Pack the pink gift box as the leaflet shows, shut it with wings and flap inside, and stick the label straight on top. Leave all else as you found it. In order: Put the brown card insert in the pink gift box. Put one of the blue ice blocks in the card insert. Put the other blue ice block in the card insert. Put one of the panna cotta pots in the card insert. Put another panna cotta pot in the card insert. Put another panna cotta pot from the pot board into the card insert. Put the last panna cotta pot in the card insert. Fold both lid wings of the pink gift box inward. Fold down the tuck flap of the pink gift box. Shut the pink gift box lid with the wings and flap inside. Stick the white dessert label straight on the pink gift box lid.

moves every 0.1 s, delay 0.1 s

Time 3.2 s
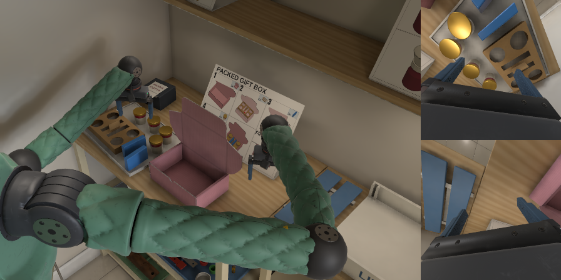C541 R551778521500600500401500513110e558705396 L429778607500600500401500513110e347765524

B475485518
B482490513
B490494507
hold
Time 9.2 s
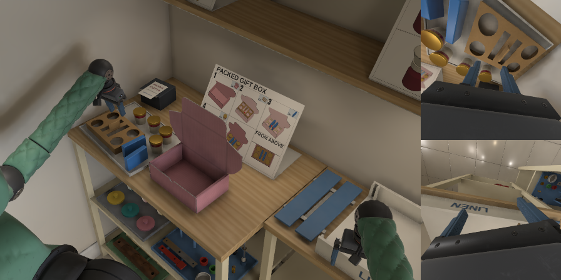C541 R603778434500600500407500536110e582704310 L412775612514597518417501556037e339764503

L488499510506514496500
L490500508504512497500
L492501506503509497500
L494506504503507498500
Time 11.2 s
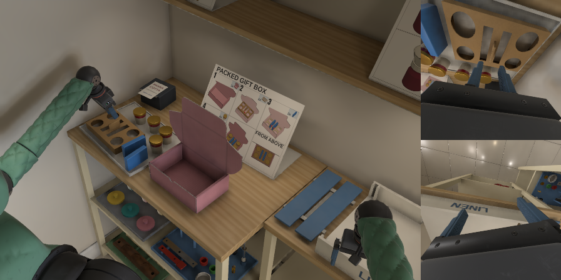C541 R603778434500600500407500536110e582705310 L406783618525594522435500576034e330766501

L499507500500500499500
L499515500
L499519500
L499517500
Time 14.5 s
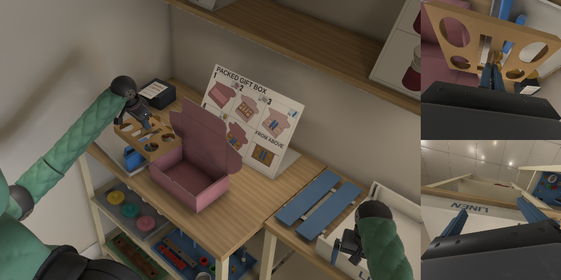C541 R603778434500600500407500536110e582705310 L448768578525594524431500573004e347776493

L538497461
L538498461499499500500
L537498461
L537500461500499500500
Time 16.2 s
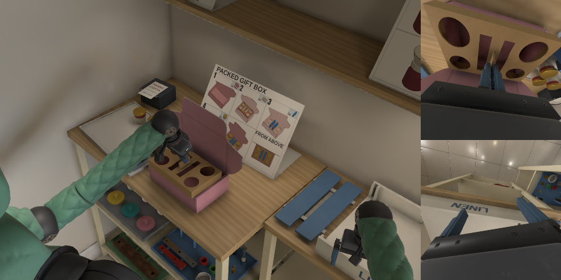C541 R603778434500600500407500536110e582705310 L481776544524594524429500571004e369785479

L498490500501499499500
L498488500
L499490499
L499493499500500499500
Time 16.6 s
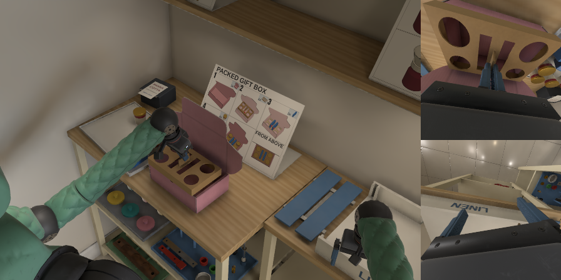C541 R603778434500600500407500536110e582705310 L481774544525594525429500570004e369785480

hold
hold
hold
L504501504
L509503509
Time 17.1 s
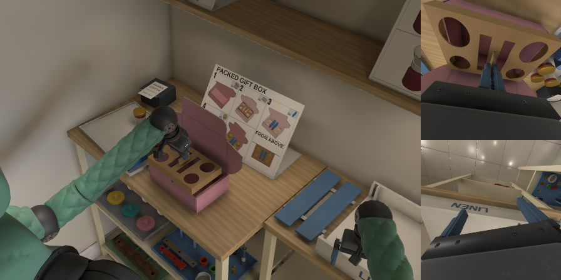C541 R603778434500600500407500536110e582705310 L481772544525593525429500570004e370784480

R499498498 L508504508
L504504504501500500500
L500505501
L498507500
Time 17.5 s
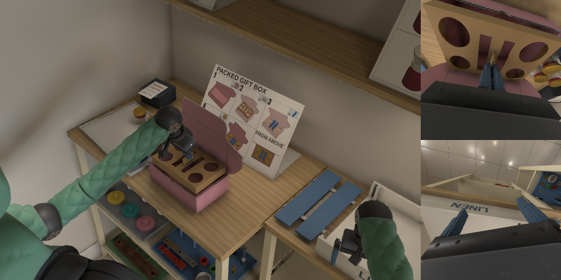C541 R603778434500600500407500536110e582705310 L485775547525593526429500570004e372783480

L498513500
L499519500
L499523499
L499525499
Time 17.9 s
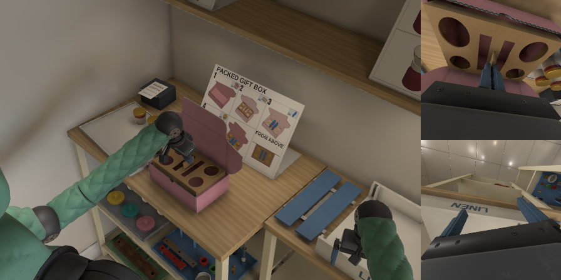C541 R603778434500600500407500536110e582705310 L484781548525593526429500570004e370785479

L499524499
L498523499
L498517499
L499510499
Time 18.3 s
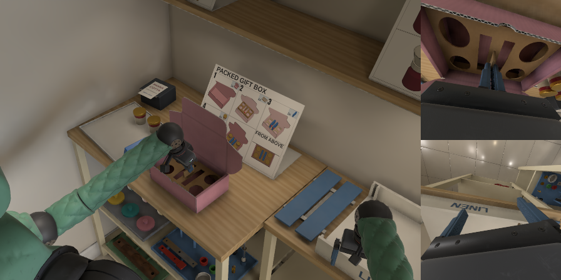C541 R603778434500600500407500536110e582705310 L484792548525593526429500570004e368788475

L499503499
hold
hold
hold
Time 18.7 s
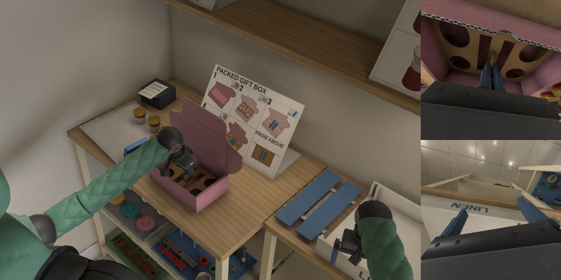C541 R603778434500600500407500536110e582705310 L484795547525593526429500570004e367789474

L499499500500500500512
hold
hold
hold
L498493499
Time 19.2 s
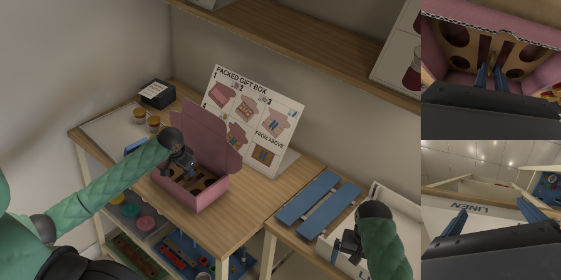C541 R603778434500600500407500536110e582705310 L484795547525593526429500570016e368789474

L497483498
L494476498500500500500
L490475499499500501500
L479479504497500503503
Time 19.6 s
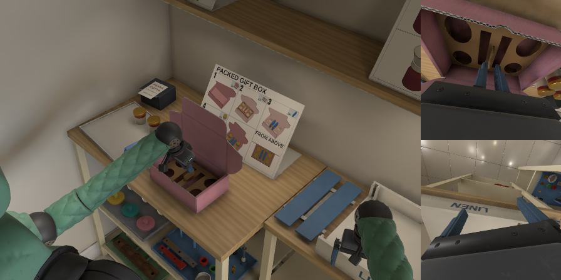C541 R603778434500600500407500536110e582705310 L483788547525593526429500570016e368788476

L465484510495500504500
L455489515494499505510
L451492516494499506500
L450493516494499506510
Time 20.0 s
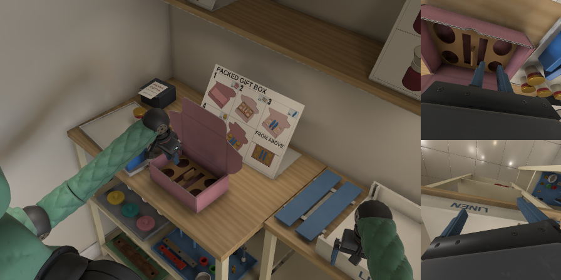C541 R603778434500600500407500536110e582705310 L468783552519596519428500570026e362786480

L449493516493499506500
L449493516493499506507e473485520
L449493516493499507500e458474531
L451494515493499506503e452465536
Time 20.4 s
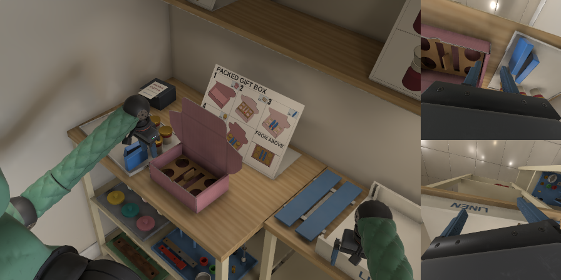C541 R603778434500600500407500536110e582705310 L449780558511599511427500569043e350782486

L452494514493498506500e451460535
L463499510494499505500e462465527
L475505507496499504500e474473518
L487510503e485483511
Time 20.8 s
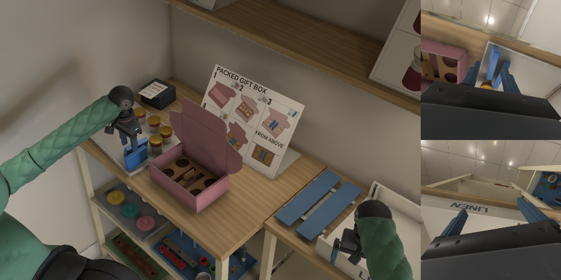C541 R603778434500600500407500536110e582705310 L429780565501600501426500567046e329768499

L495510500e493490506
L498509499e497493505
L499507499e500493505
L498506499e502496504
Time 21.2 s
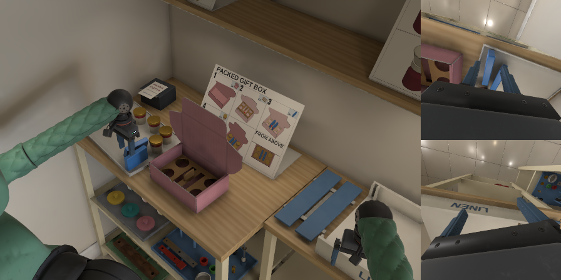C541 R603778434500600500407500536110e582705310 L427784565499600500426499567046e322762502

Le504498502
hold
hold
hold
L498507498e501495504
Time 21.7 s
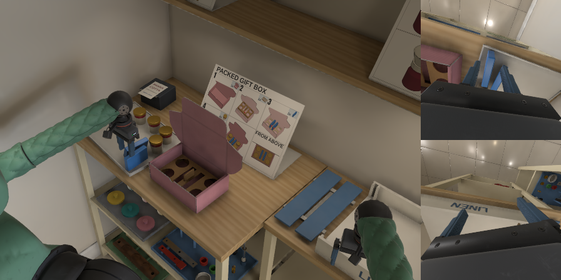C541 R603778434500600500407500536110e582705310 L427786565500600500426500567046e320761503

L498516497e495491505
L497518498e498496503
L498516499e503502500
L498514499
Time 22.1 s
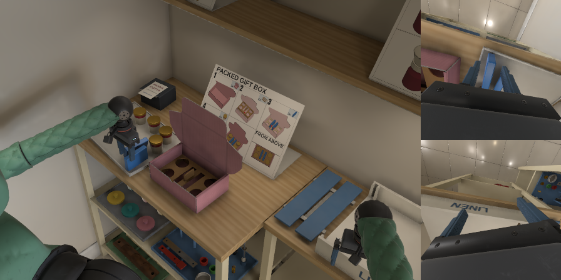C541 R603778434500600500407500536110e582705310 L426791565500600500426500567046e317759504

L499512499
L499507499
hold
hold
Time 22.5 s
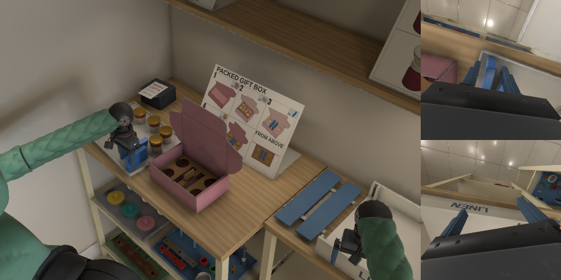C541 R603778434500600500407500536110e582705310 L426797565500600500426500567046e317761502

L499499499500500500460
L499499500500500500460
L499499500500500500460
L499498499500500500479
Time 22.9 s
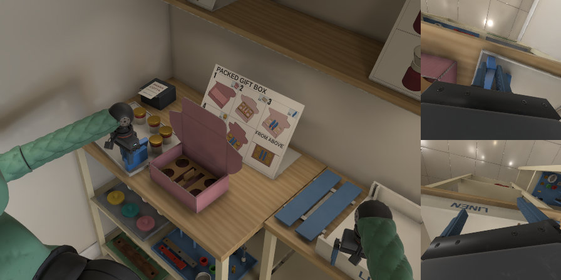C541 R603778434500600500407500536110e582705310 L426797565500600500426500567019e317761502

hold
hold
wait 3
L499488500500500499500
L501476499
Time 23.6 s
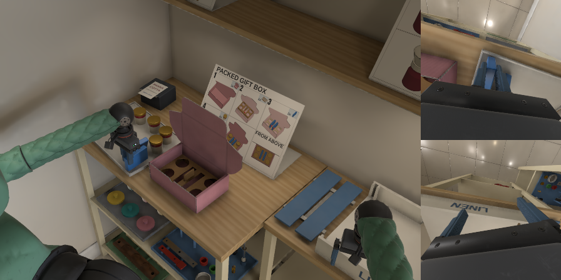C541 R603778434500600500407500536110e582705310 L426797565499600500426500567019e317761503

L510466495500500498500
L521462491499501497500e518483514
L532463487499501496500e522478518
L540468484499501495500e529485514
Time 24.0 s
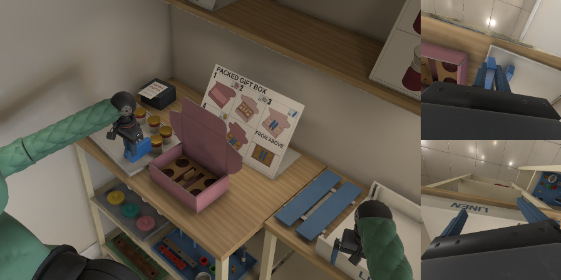C541 R603778434500600500407500536110e582705310 L431785563502600499426502567019e320757506

L544478480499502495500
L546485479499502494500
L548496477499502494500
L548504477499501494500
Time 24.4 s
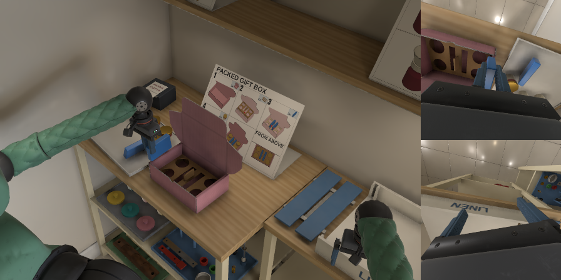C541 R603778434500600500407500536110e582705310 L453775554510599497428509569019e332754509

L542511479499501495500
L535514481499501495500
L523517487
L511518493500500498500
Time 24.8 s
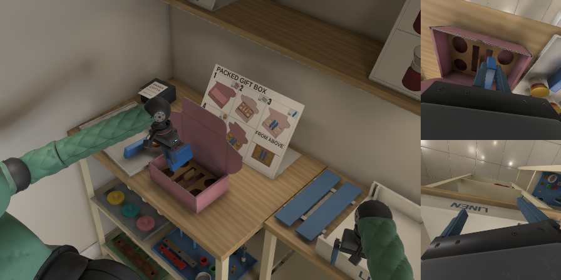C541 R603778434500600500407500536110e582705310 L469780546516599495430515570019e345759506

L503514498
L499509499
L498508499
L499508499
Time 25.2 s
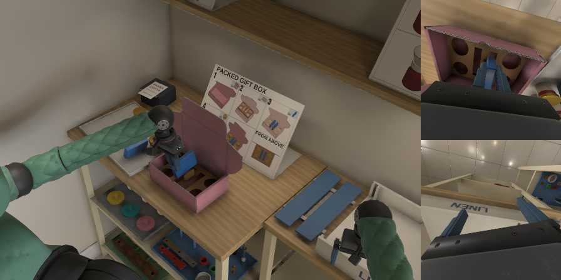C541 R603778434500600500407500536110e582705310 L472787544517598495430516570019e347762504

hold
L499499500
hold
hold
hold
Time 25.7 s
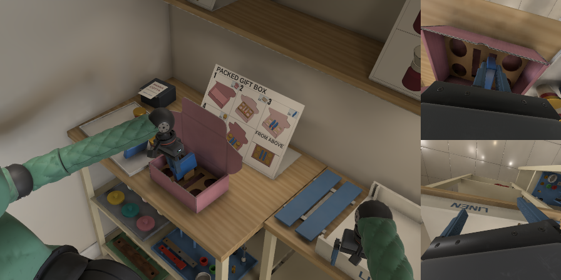C541 R603778434500600500407500536110e582705310 L472789545517598495430516570019e347763504

L498499499
L498502499500501500500
L499503499
L499502499
L498502499
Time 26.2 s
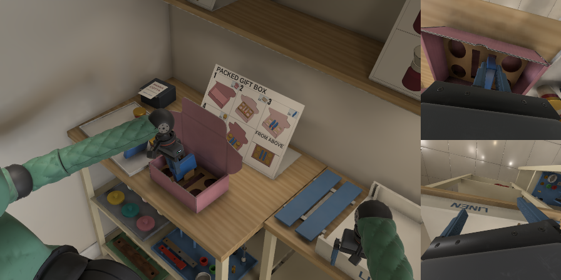C541 R603778434500600500407500536110e582705310 L472790544517598495431516571019e347763503

L496501500
L495500499
L495501498
L497501498501500501500
